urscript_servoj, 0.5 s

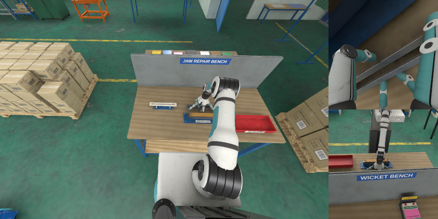R joints 13 72 68 0 40 -13, 682 -146 11, 0 0 -100, 100 0 0, 59, tips 0 -37 139, 112 -36 130, 22 31 139, -22 31 139, -111 -36 131. Torso joints 869. Base. Camera 15 188 944, 56 1 -83, 3 -100 0
servoj([0.2299, 1.2557, 1.1885, -0.0057, 0.6985, -0.2247])
rq_move(159)
set_thumb([0.000, -0.037, 0.139])
set_index([0.112, -0.036, 0.130])
set_middle([0.022, 0.031, 0.139])
set_ring([-0.022, 0.031, 0.139])
set_little([-0.111, -0.036, 0.131])
set_torso([0.869])
set_base([0.000, 0.000, 0.0000])

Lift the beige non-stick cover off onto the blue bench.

servoj([0.2324, 1.0843, 1.3237, -0.0054, 0.7346, -0.2274])
rq_move(160)
set_thumb([0.000, -0.038, 0.139])
set_index([0.113, -0.036, 0.129])
set_ring([-0.022, 0.030, 0.139])
set_little([-0.112, -0.036, 0.130])
set_base([0.000, 0.000, 0.0001])
